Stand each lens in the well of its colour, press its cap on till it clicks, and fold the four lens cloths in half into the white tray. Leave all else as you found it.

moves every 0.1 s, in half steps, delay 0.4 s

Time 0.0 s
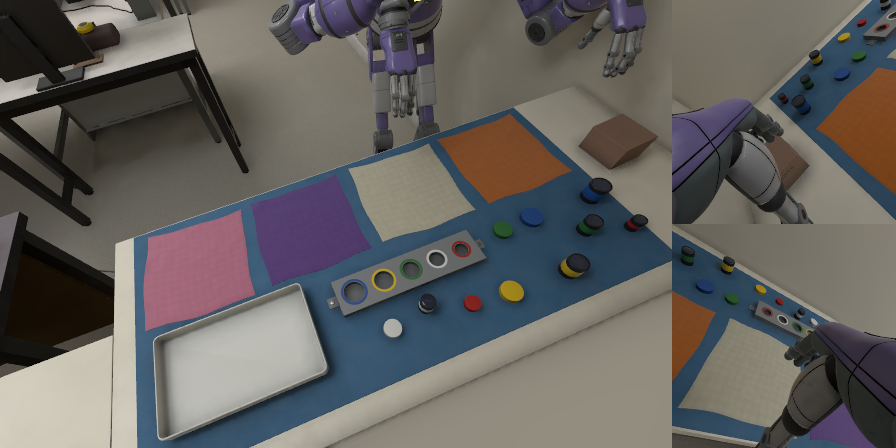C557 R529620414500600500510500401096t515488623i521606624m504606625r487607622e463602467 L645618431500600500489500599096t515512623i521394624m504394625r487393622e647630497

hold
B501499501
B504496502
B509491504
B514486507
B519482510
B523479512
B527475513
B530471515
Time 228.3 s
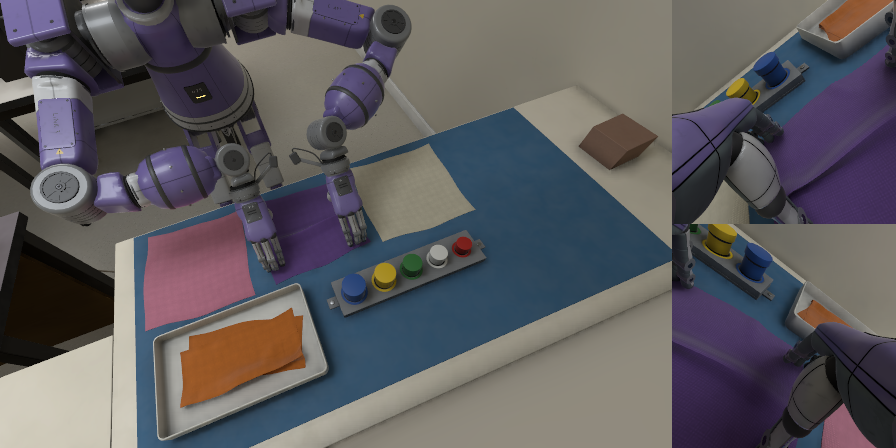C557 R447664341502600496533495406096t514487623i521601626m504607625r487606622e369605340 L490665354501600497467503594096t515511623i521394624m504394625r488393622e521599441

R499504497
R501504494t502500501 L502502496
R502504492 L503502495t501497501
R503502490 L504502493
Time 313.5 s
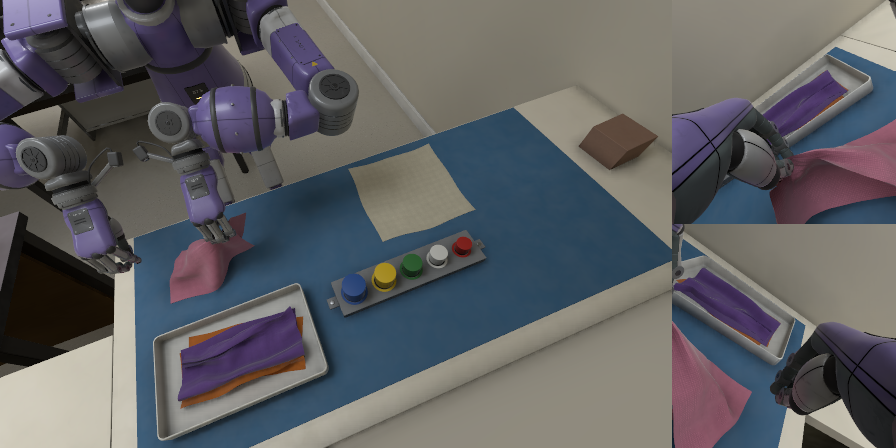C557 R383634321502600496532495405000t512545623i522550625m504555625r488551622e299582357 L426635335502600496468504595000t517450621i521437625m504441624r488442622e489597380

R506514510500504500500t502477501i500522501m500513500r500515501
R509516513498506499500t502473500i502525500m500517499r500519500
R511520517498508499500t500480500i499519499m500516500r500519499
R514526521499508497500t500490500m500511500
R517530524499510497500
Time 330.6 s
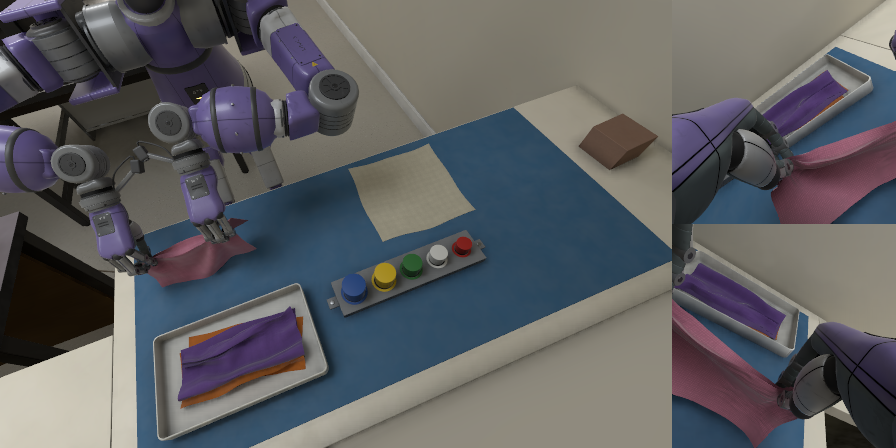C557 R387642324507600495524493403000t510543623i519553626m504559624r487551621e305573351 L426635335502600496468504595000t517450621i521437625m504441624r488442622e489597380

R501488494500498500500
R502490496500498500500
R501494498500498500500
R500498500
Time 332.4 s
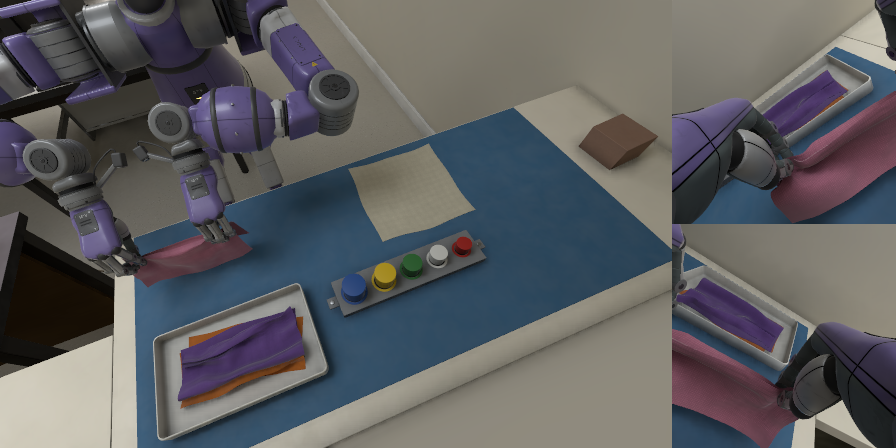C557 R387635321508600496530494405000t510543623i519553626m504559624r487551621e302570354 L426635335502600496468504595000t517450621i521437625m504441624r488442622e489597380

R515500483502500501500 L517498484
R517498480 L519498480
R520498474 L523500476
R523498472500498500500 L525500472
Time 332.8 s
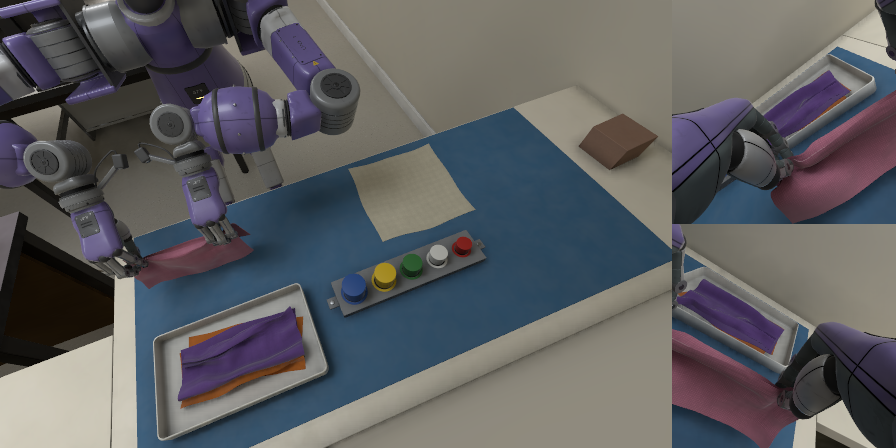C557 R388635320508600496530494405000t510543623i519553626m504559624r487551621e304569353 L427635334502600496468504595000t517450621i521437625m504441624r488442622e490597381

R524500470 L526500471
R522500471 L523500472502500501500
R522500471499500502500 L523500472
R520500470e529488483 L524500470e507488504
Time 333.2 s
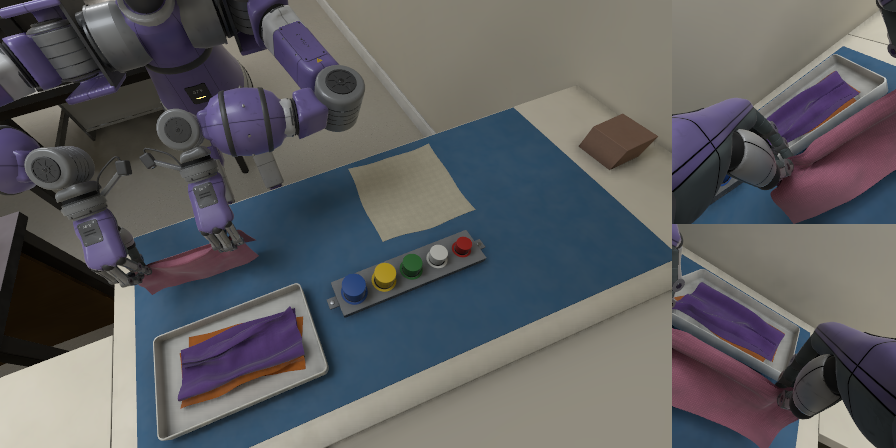C557 R392635314507600497530495405000t510543623i519553626m504559624r487551621e308568349 L431635329502600496468504595000t517450621i521437625m504441624r488442622e492597382

R521498468502500501500 L524500470
R519498467 L523500469
R519500467500498500500 L520500470500498500500
R517502466 L521500468
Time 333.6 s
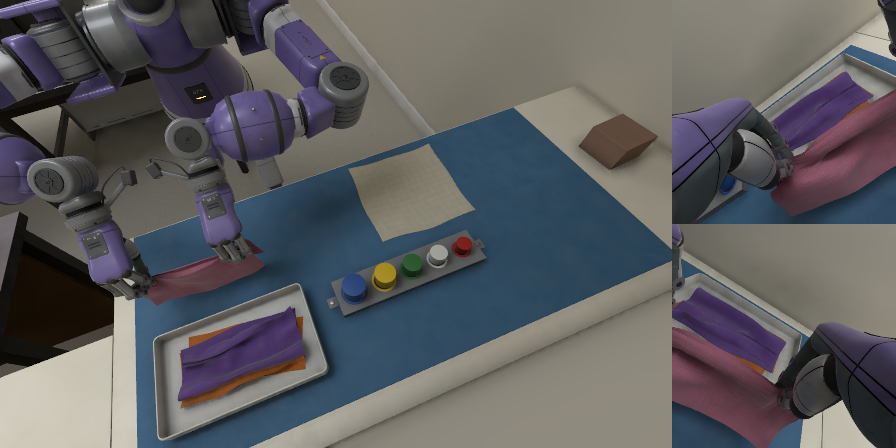C557 R397635308506600497531495405000t510543622i519553626m504559624r487551621e313567345 L436635323502600497468503595000t517450621i521437625m504441624r488442622e494596383

R517502466500500500500 L519502467
R517504466 L520504465499500502500
R517504466500500500500 L517504466
R516504463 L517504466
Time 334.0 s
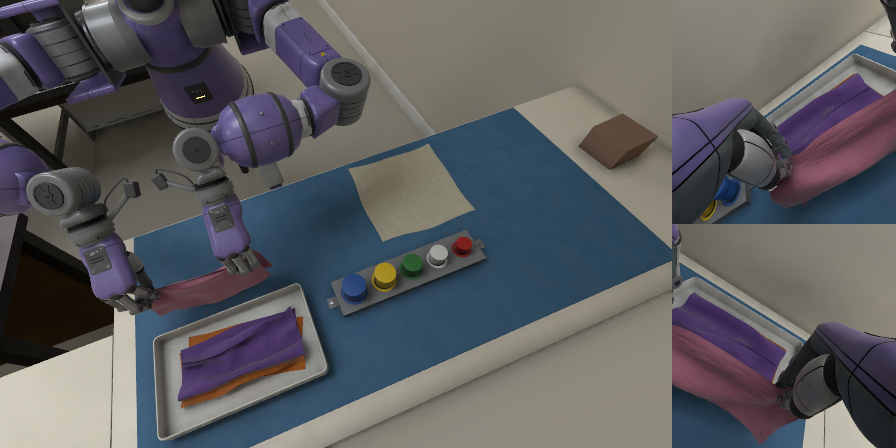C557 R401635301506600498531496405000t510543622i519553626m504559624r487551621e318566342 L441635316502600498467503594000t517450621i521437625m504441624r488442622e495594383

R515504463500498500500 L517506466500500500500
R514508464 L518506464e490492488
R514508464501500503500 L515508465
R514510464 L515508465500500500500
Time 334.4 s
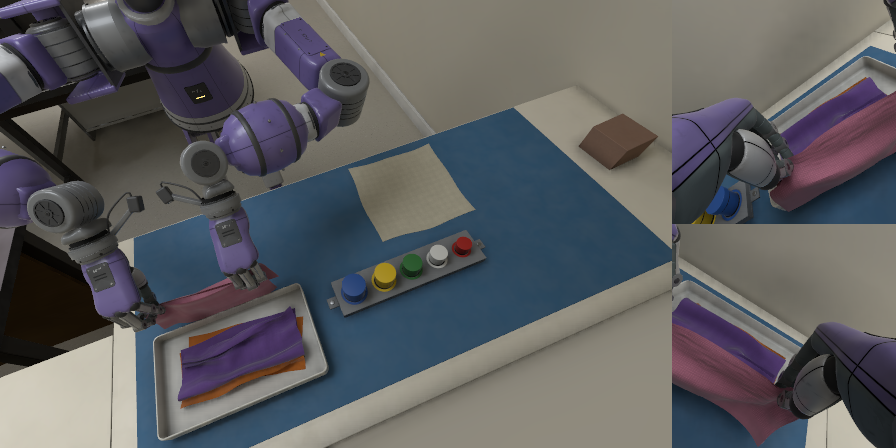C557 R404636294506600498532496405000t510543622i519553626m504559624r487551621e323566340 L444636309501600498467503594000t517450621i521437625m504441624r488442622e494594383

R514510464e527496491 L515510467
R513512466e530500490 L513514466
R510512467500498500500 L512516468500498500500
R511516470 L514518469
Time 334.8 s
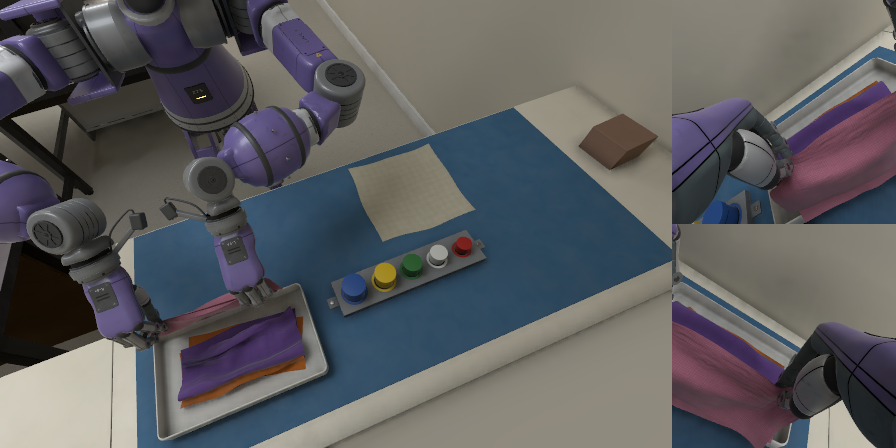C557 R407637287505600499532498405000t510543622i519553626m504559624r487551621e328567337 L448637302501600498467502594000t517450621i521437625m504441624r488442622e492593381

R511520470 L511518470
R511522470 L510522471
R510524471500500500500 L512524472500500500500
R509526473 L512526472
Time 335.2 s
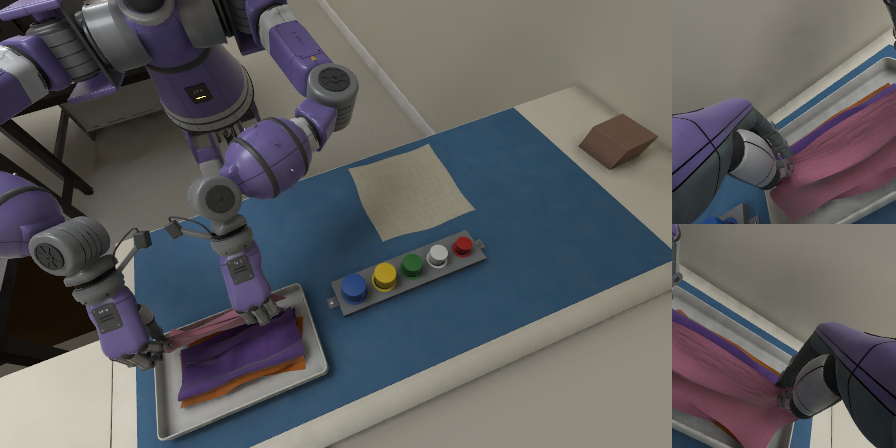C557 R410640280505600500533498406000t510543622i519553626m504559624r487551621e334567335 L450640295501600499466501594000t517450621i521437625m504441624r488442622e489594379

R509526473499500502500 L512524472
R509526473 L509526473
R509524473 L511526474
R509526473502498501500 L511528474500500500500
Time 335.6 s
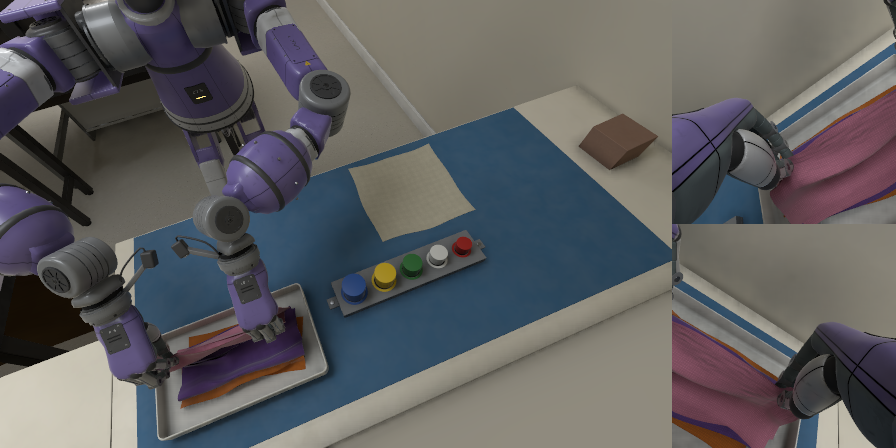C557 R412644274504600500533499406000t510543622i519553626m504559624r487551621e340570334 L452645289501600499466501594000t517450621i521437625m504441624r488442622e485595377

R509528473 L511528474
R510528476 L510526476500498500500
R509526478 L508524479
R506522480 L507522481
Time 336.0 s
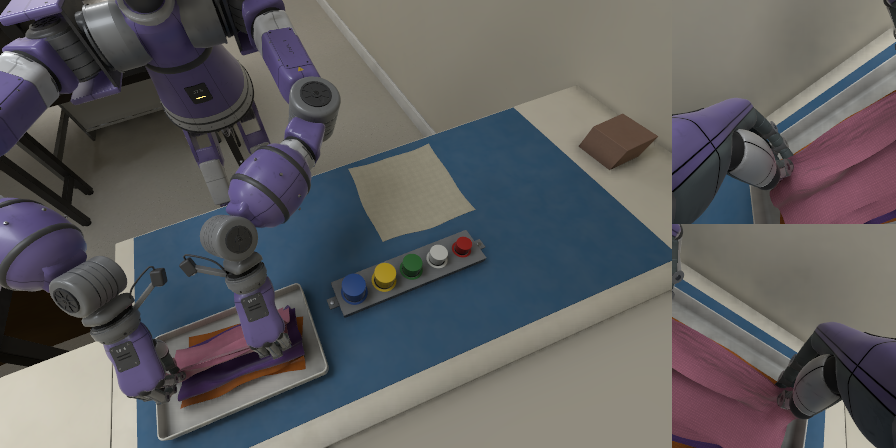C557 R414650268504600500533499406000t510543622i519553626m504559624r487551621e345574332 L454650283500600499467501594000t517450621i521437625m504441624r488442622e480597375

R505518485 L505518485500500500500
R504514488 L503514490
R504510493 L504510493
R502508496 L503508495
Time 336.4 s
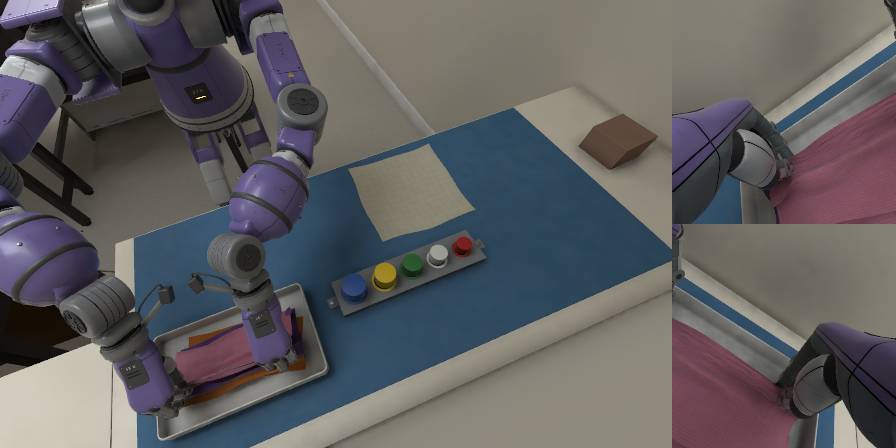C557 R415655264503600501534500406000t510543622i519553626m504559624r487550621e352579332 L456655279500600500466500594000t517450621i521437625m504441624r488442622e474598373

hold
R499500497
hold
R500500500
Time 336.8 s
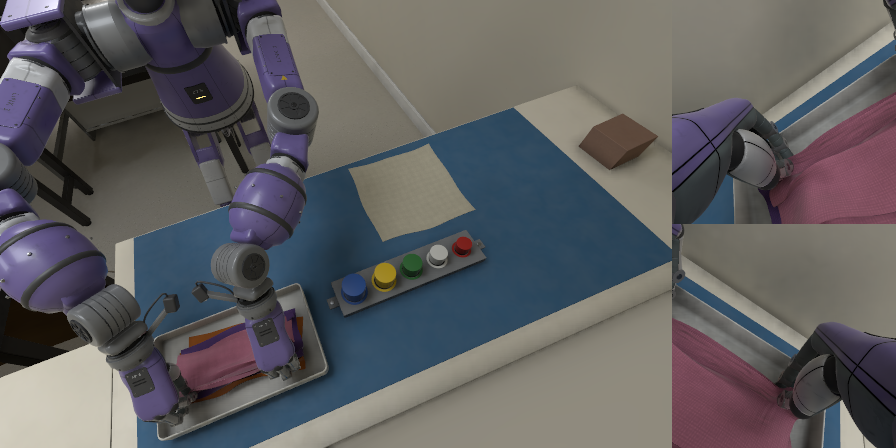C557 R416658262503600501534500406000t510543622i519553626m504559624r487551621e355582332 L457658276500600500466500594000t517450621i521437625m504441624r488442622e470599371

hold
R499496502 L499498502
R498492504 L498494504
R496488507 L498488508
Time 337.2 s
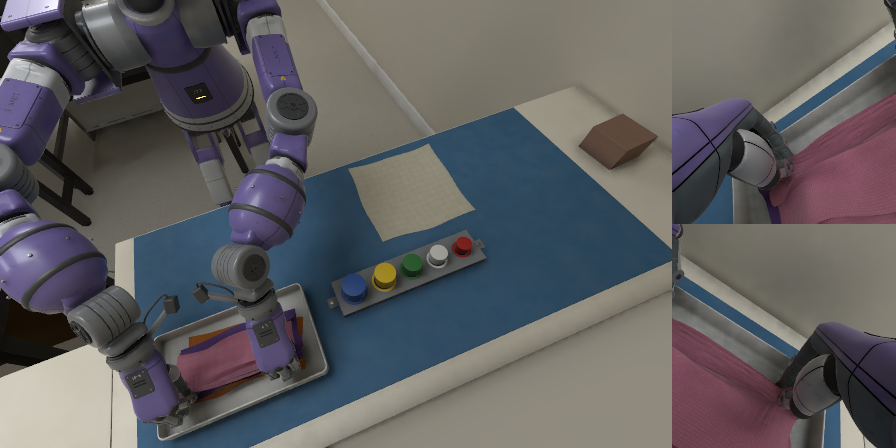C557 R416658261503600501534500406000t510543622i519553626m504559624r487551621e355583332 L457658276500600500466500594000t517450621i521437625m504441624r488442622e469599371

R495486511 L496484512
R494482512 L495482513498500499500e526490506
R494478517498500499500 L495478515
R493472519 L493474519
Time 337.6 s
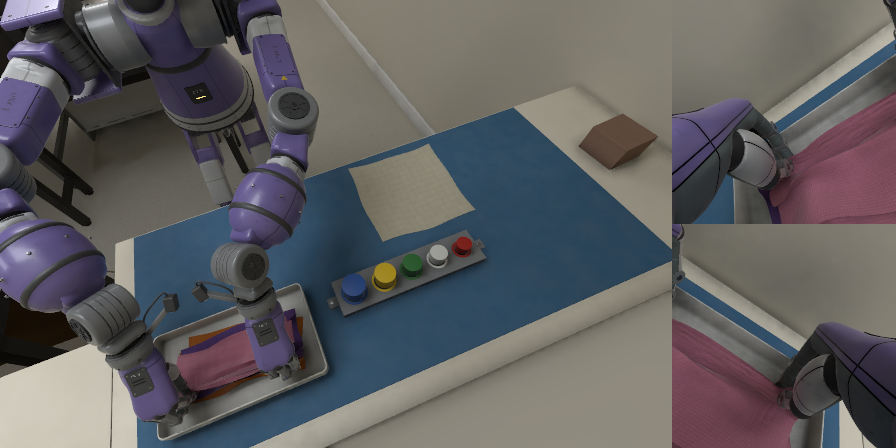C557 R416657262503600501534499406000t510543622i519553626m504559624r487551621e355582332 L457657277500600500466500594000t517450621i521437625m504441624r488442622e470599371

R491472522 L493470523498500499500
R490468524497500501500 L492468525
R491472527 L490470524
R490470524498500499500 L491470522500500500500
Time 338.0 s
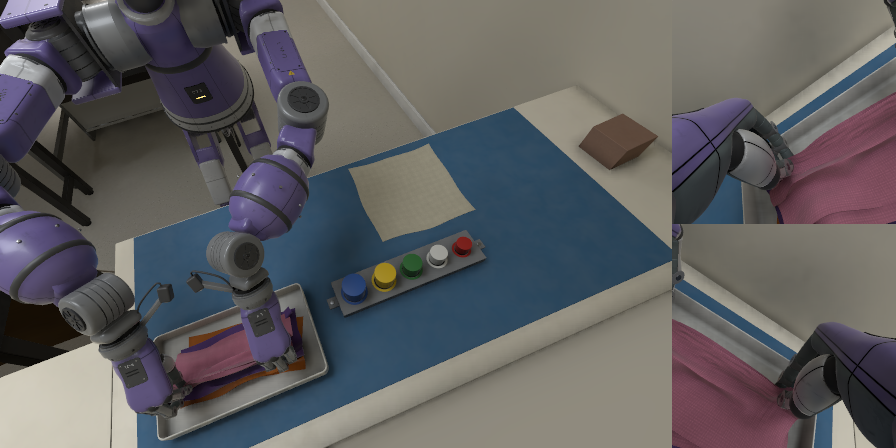C557 R415653265504600500534498406000t510543622i519553626m504559624r487550621e351579332 L456653279501600499466501594000t517450621i521437625m504441624r488442622e475597373

R489468521 L491470522498500499500
R493466519 L492468521
R494466517500500500500 L495464518498500499500
R495464515498500499500e481474506 L495462513
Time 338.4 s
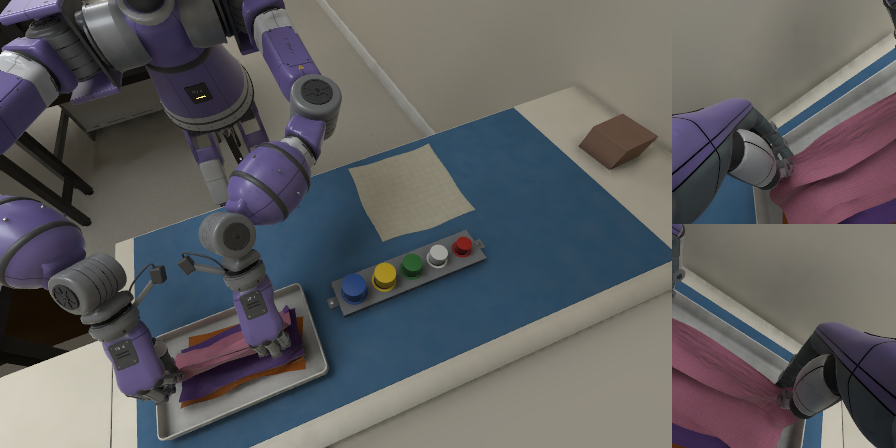C557 R413647270503600498534497406000t510543622i519553626m504559624r487550621e345574332 L454647284501600497466503594000t517450621i521437625m504441624r488442622e481596375

R495462511 L496464512
R498460504498500499500 L498462504500500500500e507478499
R502462496 L503460495498500499500e504474497
R505466487 L505466487498500499500
